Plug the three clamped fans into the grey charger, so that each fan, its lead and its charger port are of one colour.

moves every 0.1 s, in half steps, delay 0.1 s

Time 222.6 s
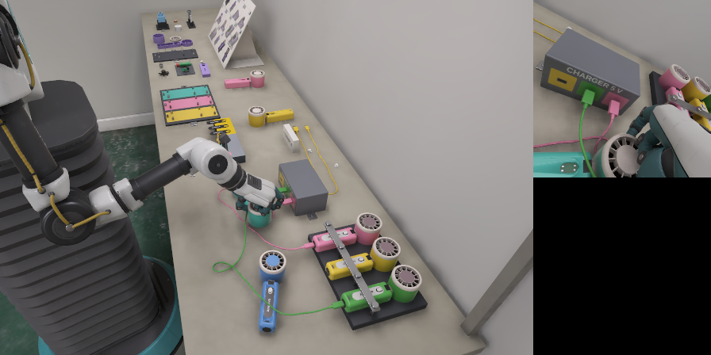C541 R500671414500599510600500502037t515512613i515581613m506545562r490543556l478542551e403636377

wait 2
Rt501507499i501494499
Rt499500500i500499500
Rt500498504i500502504
Rt500496507i500504507
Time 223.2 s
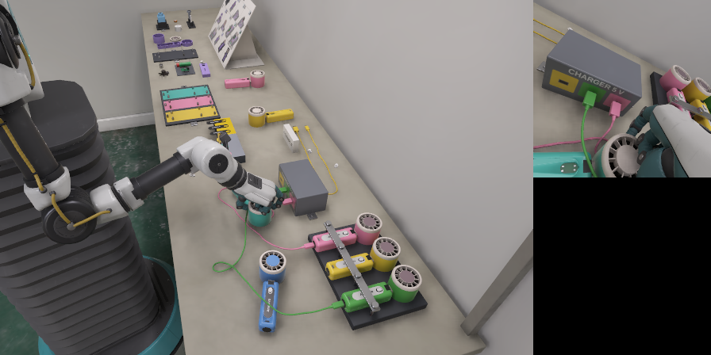C541 R500670414500599510600500502038t514510613i515582613m506545562r490543556l478542551e403636377

Rt501496508i500504508
hold
Rt500499502m500499502r500499502l500499501
Ri500501501m500499506r500498504l501498503
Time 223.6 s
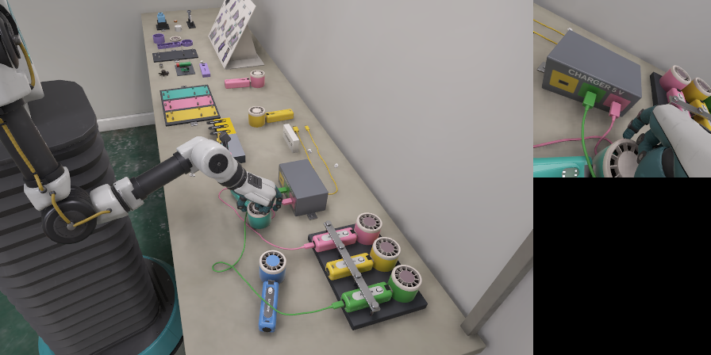C541 R500670414500599510600500502045t515506622i515587622m506545562r490543556l478542551e403636377

Rr501497505l501498506
R498496502m500500506r500499506l500499504
R498490502m500500506l500500502
R498480502r500500504l500500502
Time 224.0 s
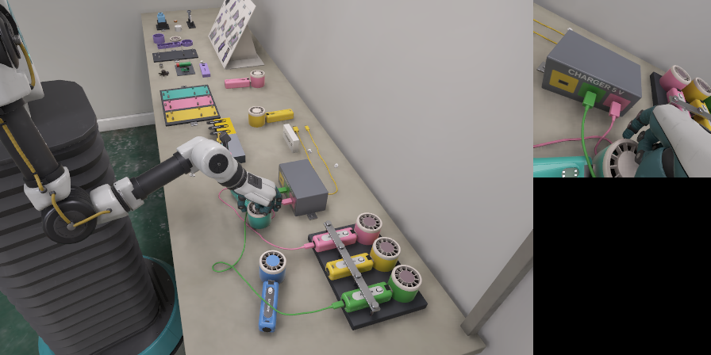C541 R500670414500599510600500502045t515506622i515588623m506544569r490540562l478540556e403636377

R498466500t499500500m500499504r500500502
R498452500t500499500r500500502
R500442502l501500501
R500440502
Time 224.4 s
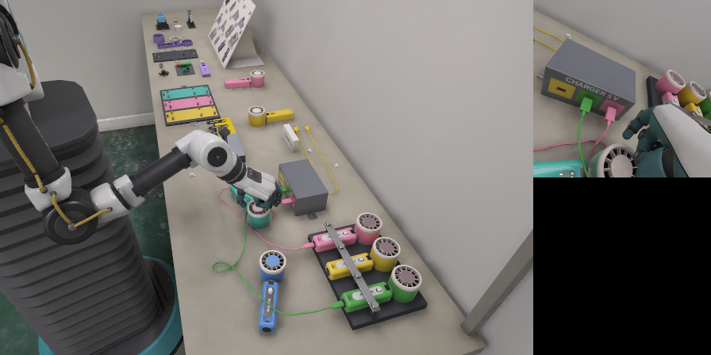C541 R500663414500599510600500502045t514506622i515588623m506543574r490541565l478540558e405635376

R498452502l501500501
R498476502
Rl500499501
hold
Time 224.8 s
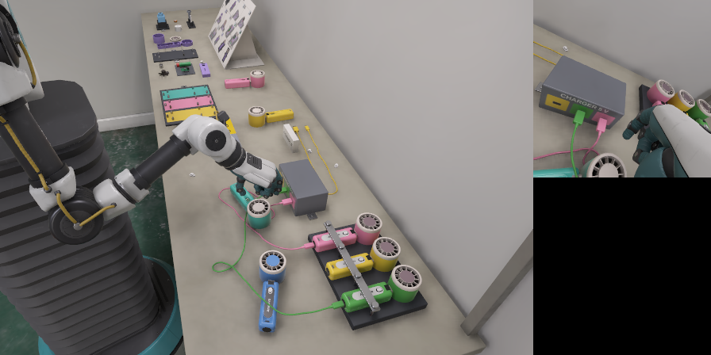C541 R500655414500599510600500502045t515505622i515588623m506543574r490541566l479540559e408634375

hold
hold
R527482503t500502498i500496494
R557470506500502500500t501509491i501489485
R583476507t501513485i501489486
